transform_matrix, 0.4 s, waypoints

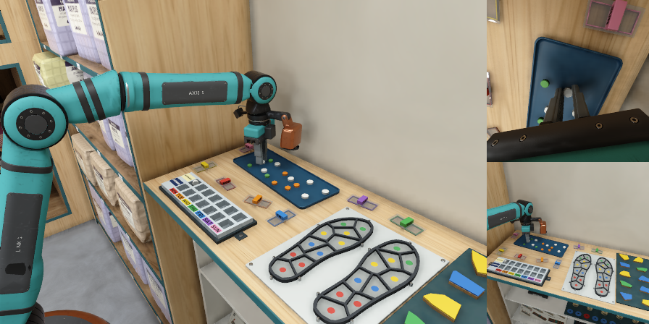R 829 -17 20, 0 0 -100, 87 50 0, 16. Camera 327 -867 523, 41 79 -46, 87 -49 -7
matrix: -0.501 0.865 0.000 0.829 0.865 0.501 0.002 -0.017 0.002 0.001 -1.000 0.020; gripper: 0.016

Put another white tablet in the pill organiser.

matrix: -0.501 0.865 0.001 0.791 0.865 0.501 0.002 -0.025 0.001 0.002 -1.000 0.049; gripper: 0.000
